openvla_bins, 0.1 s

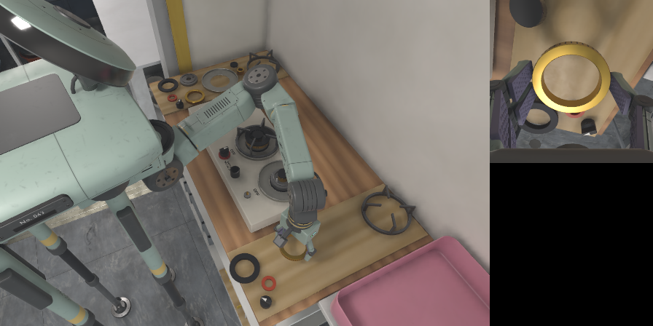R 136 222 928, 2 62 79, 69 56 -45, 82. Base. Camera 1763, -1 -61 -79

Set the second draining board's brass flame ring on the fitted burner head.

127 107 134 128 126 125 154 128 128 128
